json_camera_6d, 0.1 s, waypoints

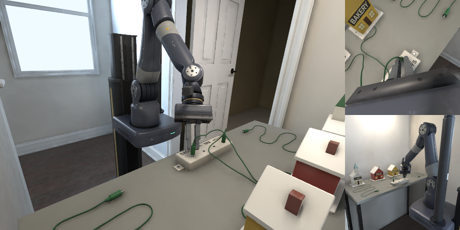R 59 88 508, -3 95 -30, -100 -3 -2, 11. Base. Camera 309, 3 -94 -33
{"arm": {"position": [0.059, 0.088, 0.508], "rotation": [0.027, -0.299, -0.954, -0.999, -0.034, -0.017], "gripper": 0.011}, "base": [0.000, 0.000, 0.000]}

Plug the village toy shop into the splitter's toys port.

{"arm": {"position": [0.059, 0.099, 0.512], "rotation": [0.024, -0.301, -0.953, -0.999, -0.027, -0.017], "gripper": 0.000}, "base": [0.000, 0.000, -0.001]}
